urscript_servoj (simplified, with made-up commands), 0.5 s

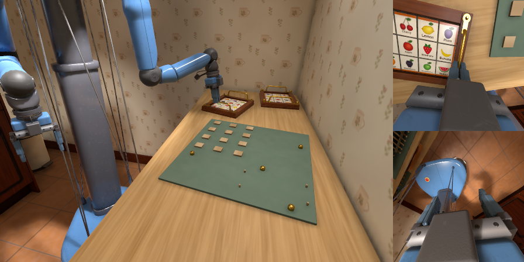R joints -4 -47 136 0 -90 4, 159 -210 855, 0 0 -100, 0 -100 0, 94. L joints 83 -2 109 11 -102 -63, 166 567 871, 20 6 -98, 29 -96 0, 7. Torso joints 730. Base. Camera 945 -206 1233, -69 57 -44, 63 77 0
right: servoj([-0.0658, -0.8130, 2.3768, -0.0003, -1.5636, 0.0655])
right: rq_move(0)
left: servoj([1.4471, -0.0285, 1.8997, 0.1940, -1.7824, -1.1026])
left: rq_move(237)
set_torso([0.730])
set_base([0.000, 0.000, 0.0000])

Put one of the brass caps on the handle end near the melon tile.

left: servoj([1.4471, -0.0278, 1.9056, 0.1945, -1.7885, -1.1014])
left: rq_move(207)
